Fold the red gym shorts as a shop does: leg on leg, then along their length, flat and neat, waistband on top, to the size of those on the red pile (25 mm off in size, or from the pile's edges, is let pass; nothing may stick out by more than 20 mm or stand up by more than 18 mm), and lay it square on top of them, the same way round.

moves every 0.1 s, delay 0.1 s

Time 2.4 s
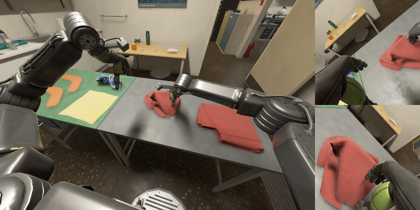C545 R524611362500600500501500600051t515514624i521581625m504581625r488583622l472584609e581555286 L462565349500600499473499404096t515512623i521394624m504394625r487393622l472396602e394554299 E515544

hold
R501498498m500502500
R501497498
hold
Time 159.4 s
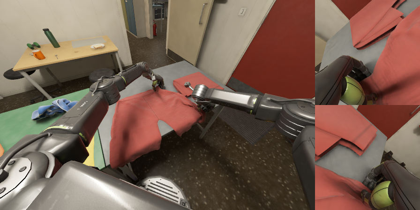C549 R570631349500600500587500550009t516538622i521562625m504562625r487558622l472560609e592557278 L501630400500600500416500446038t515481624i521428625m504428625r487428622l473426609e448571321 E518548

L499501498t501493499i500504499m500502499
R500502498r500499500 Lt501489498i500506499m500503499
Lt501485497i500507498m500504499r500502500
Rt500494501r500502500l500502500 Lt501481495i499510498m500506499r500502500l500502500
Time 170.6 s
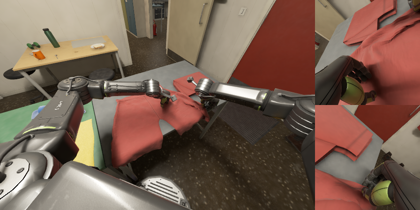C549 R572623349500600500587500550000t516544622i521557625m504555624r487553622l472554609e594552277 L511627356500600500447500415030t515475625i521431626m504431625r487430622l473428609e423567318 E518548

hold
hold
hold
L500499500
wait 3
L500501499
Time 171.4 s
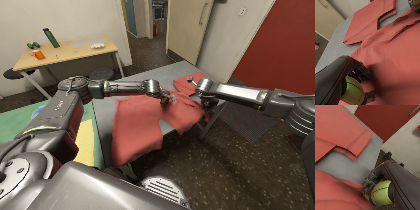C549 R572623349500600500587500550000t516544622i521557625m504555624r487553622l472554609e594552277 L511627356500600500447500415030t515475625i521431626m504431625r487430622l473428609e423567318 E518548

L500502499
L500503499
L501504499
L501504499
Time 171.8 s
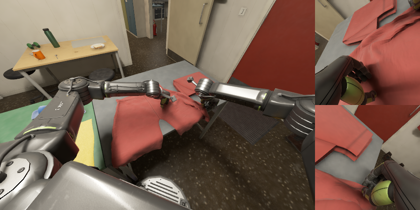C549 R572623349500600500587500550000t516544622i521557625m504555624r487553622l472554609e594552277 L511628356500600500447500415030t515475625i521431626m504431625r487430622l473428609e423567318 E518548

L500503499
L500503499
L500503499
L500503499
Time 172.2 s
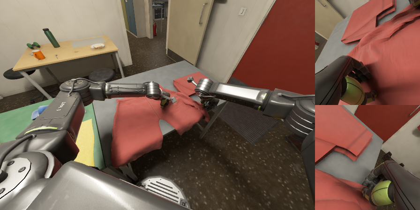C549 R572623349500600500587500550000t516544622i521557625m504555624r487553622l472554609e594552277 L511630356500600500447500415030t515475625i521431626m504431625r487430622l473428609e424569318 E518548

L500504498
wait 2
L499504499
hold
Li500499500m500499500
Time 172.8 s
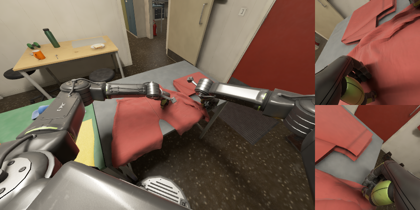C549 R572623349500600500587500550000t516544622i521557625m504555624r487553622l472554609e594553277 L512630357500600500447500415030t515476624i521431626m504431625r487430622l473428609e424569318 E518548

hold
Lt501500500
R501499500
R504499500
R506500500 Li501499500
R506500500
R506500500
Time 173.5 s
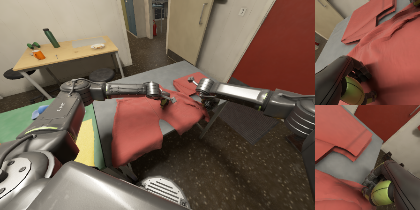C549 R573623349500600500586500550000t516544622i521557625m504555624r487553622l472554609e595553277 L512630357500600500447500415030t515476624i521431625m504431625r487430622l473428609e424569318 E518548

R506499500 Lm501499501
R506499500 Li500498500
R506499500 L500504498
R506500500 Lm500498501
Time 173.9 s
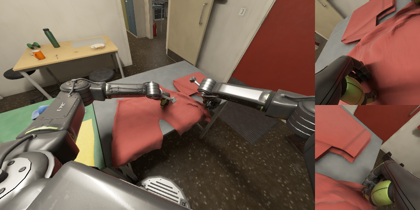C549 R576624349500600500587500550000t516544622i521557625m504555624r487553622l472554609e596553276 L512630357500600500447500415030t515476624i522431625m505431625r487430622l473428609e424569318 E518548

R506500500
R506499500 Li499499501m499498501
R507499500
R507499500
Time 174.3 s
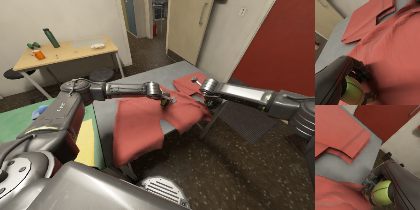C549 R578624350500600500586500550000t516544622i521557625m504555624r487553622l472554609e597553276 L512631357500600500447500415030t515475624i521430625m504431625r487430622l473428609e424569318 E518548

R507500500
R500499499
Lt499501500
Li500499500
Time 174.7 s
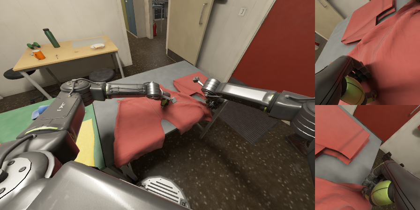C549 R580624350500600500587500550000t516544622i521557625m504555624r487553622l472554609e597553275 L512630356501600500447500415030t516475624i521431626m504431625r487430622l473428609e424569318 E518548

hold
hold
hold
hold
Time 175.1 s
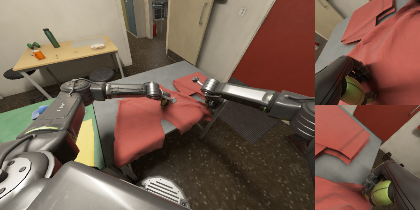C549 R579624350500600500587500550000t516544622i521557625m504555624r487553622l472554609e597553275 L512630356501600500447501415030t515475624i521431625m504431625r487430622l473428609e424569318 E518548

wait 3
R502500499 Lt499502501
R504500499
R505501499
R504501499 Lt498502500i501500500
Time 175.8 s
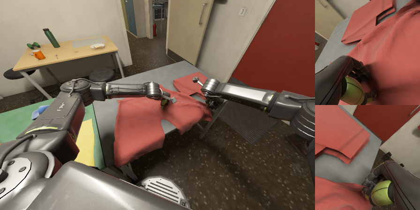C549 R580624350500600500587500550000t516544622i521557625m504555624r487553622l472554609e597553275 L512630356501600500447500415030t515475625i521430625m504431625r487430622l473428609e424569318 E518548

R505501499
R505500499
R505500499 Lt499503500m501498500
R500499499
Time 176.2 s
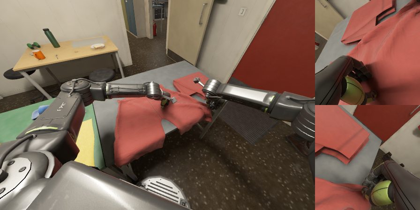C549 R581625350500600500586500550000t516544622i521557625m504555624r487553622l472554609e598553274 L512630356501600500447500415029t515475624i522431625m504431625r487430622l473428609e424569318 E518548

R499498499 Li499499500
Lm500499501
hold
Lm499499501
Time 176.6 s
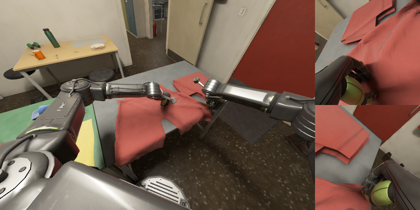C549 R581625350500600500587500550000t516544622i521557625m504555624r487553622l472554609e598553275 L512631356501600500447500415030t515475624i521431625m504430625r487430622l473428609e424569318 E518548

hold
Lt498503501
hold
R500499500 Li500500501
R495501500 L497505499t499504501m500499501
R492503500
Li500499500
hold
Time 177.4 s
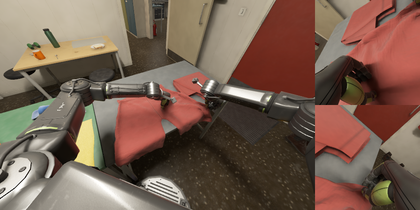C549 R579626350500600500587500550000t516544622i521557625m504555624r487553622l472554609e597554275 L512630357501600500447501415030t515475625i521431626m504431625r487430622l473428609e424569318 E518548

R500499500
hold
L500499499500500500500t499504500
L499495499
L497489498i500499500
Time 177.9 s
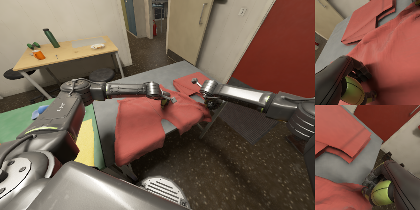C549 R579626350500600500587500550000t516544622i521557625m504555624r487553622l472554609e596554276 L512630356501600500447500415031t515476625i521431626m504430626r487430622l473428609e424569318 E518548

L495478501500502501500t500501500i500498500m500499500r500498500l500498500
L495468507500505501500t501498500i500499500m500500499r500499500l500499500
L494468518500508500500t501501500i500497500m500497499r500496500l500496500
L492474530500509500500t501499500i500500499m500500499r500499500l500499500
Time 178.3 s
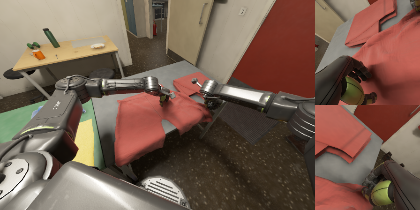C549 R579626350500600500587500550000t516544622i521557625m504555624r487553622l472554609e596554275 L510622358500600500444500417035t514479625i521429626m504429626r487429622l473427609e422565318 E518548

L490480537500510500500t500504500i500496500m500495500r500496500l500496500
L490483539500510500500t500500499i500499500m500499500r501500500l500500499
L489488540501510500500t500504499i500495500m500495500r500496500l500496500
L490492541501511500500t500503500m500497500
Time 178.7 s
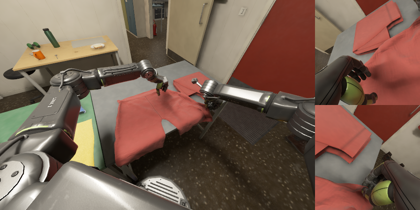C549 R579626350500600500587500550000t516544622i521557625m504555624r487553622l472554609e596554275 L506613373500600499432499426039t515480625i521426625m504426625r488426622l473424609e422560318 E518548

L490498541501511501500
L491502540501511501500
L493504534501510500500
L495505523501507500500
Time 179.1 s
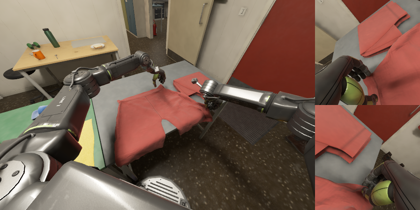C549 R579626350500600500587500550000t516544622i521557625m504555624r487553622l472554609e596554275 L502612392499600499421499439045t515483625i521423625m504423625r487423622l472421609e433562321 E518548

L496504512501504501500
L498501504
hold
hold
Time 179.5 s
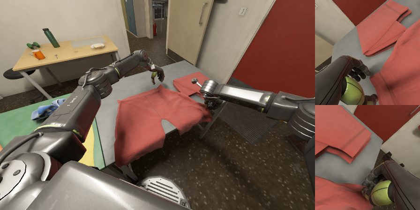C549 R578626350500600500587500550000t516544622i521557625m504555624r487553622l472554609e596554275 L501614399499600500417499445045t515483625i521423625m504423625r487423622l472421609e442563322 E518548

L500498499500500500500
R500499499
L502499499t500499500i500501500m500501500l500501500
L505502500
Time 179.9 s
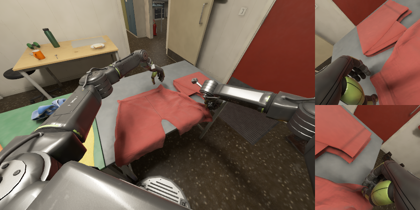C549 R578626350500600500587500550000t516544622i521557625m504555624r487553622l472554609e596554275 L501613399499600499417499445045t515483625i521423625m504423625r487423622l472421610e442563322 E518548

L509505502t501496500r500502500l500502500
L513508504t501490499i500503500m500502500
L512507504t500496499i500501500m500501500
L506503501501501500500t500502500i500501500m500501500
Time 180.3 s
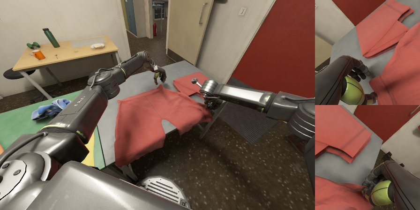C549 R578626350500600500587500550000t516544622i521557625m504555624r487553622l472554609e596554275 L505617401500600499417499445037t515477624i521425625m504425625r487424622l472423609e449564322 E518548

Le507505500
hold
Lt500501500e505508498
L500498498
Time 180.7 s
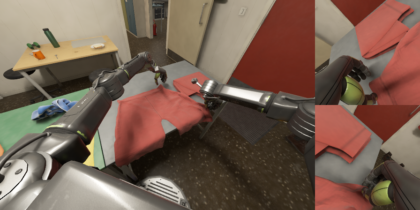C549 R578626350500600500587500550000t516544622i521557625m504555624r487553622l472554609e596554275 L506617401499600500416500446041t515481624i521425625m504425625r487425622l472423609e453565322 E518548

L500499498500499500500e507508498
Le508508498
L502503499500500500500t500497500i500501500r500502500l500502500
L506509501t501490499i500505500m500502500
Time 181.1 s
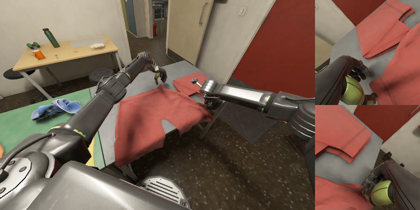C549 R578626350500600500587500550000t516544622i521557625m504555624r487553622l472554609e596554275 L506617402500600500416500445041t515481624i521425625m504425625r487425622l472423609e454569321 E518548

L507514501t500496500i500501500m500501500r500502500
L504517498t501489498i500506499m500504499e529490497
L500516496t499504500i500499500m500501500e516497497
L499511495e509499498
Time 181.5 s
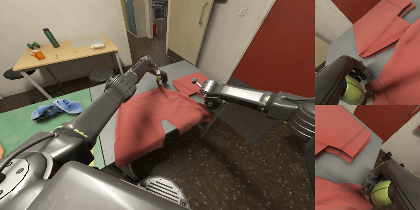C549 R578626350500600500587500550000t516544622i521557625m504555624r487553622l472554609e596554275 L508625402500600499416500446028t516472623i521430625m504428625r487427622l472425609e465566320 E518548

L498505497501500500500t499507501e505498498
Le502499498
hold
hold
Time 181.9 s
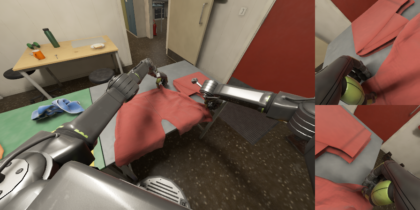C549 R578626350500600500587500550000t516544622i521557625m504555624r487553622l472554609e596554275 L508627402500600500416500446036t515478624i521428625m504428625r487427622l472425609e468565320 E518548

hold
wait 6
L499499496
L499500496
hold
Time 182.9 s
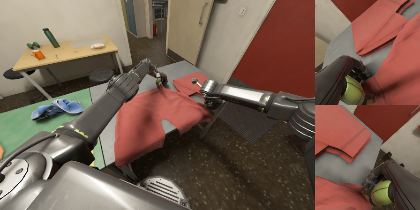C549 R578626350500600500587500550000t516544622i521557625m504555624r487553622l472554609e596554275 L508627402500600500416500446036t515478624i521428625m504428625r487427622l472425609e468565320 E518548

L500500497t500498500i500502500m500502500r500502500l500503500
L499501496t501494499m500501500r500505500l500506500
L498501496t500498500m500502500r500502500l500502500
L500500496t500494499i500503500r500504500l500504500
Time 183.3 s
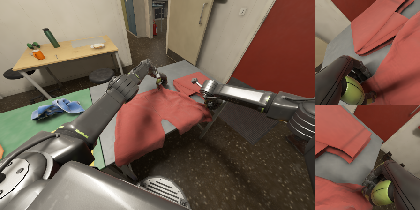C549 R578626350500600500587500550000t516544622i521557625m504555624r487553622l472554609e596554275 L508628402500600500416500446031t515475624i521429625m504429625r487430622l472429610e467566320 E518548

L500500496t501488497i500506499m500504499r500503500
Lt501485496i500508498m500504499r500504500l500504500
Lt501492498i500505499r500503500l500503500
Lt500500501i500501500r500503500l500503500
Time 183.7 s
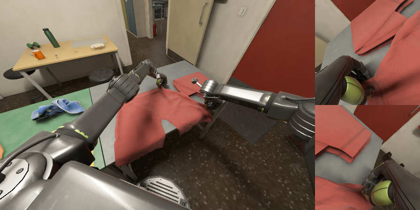C549 R578626350500600500587500550000t516544622i521557625m504555624r487553622l472554609e596554275 L508629402500600500416500446014t516463621i521436624m504433624r488434622l472432610e468565320 E518548

Lt499505502i500498501
Lt499505502m500500501r500502500l500502500
Lr500502500l500502500
Lt500503501
L499499497m500501500r500502500
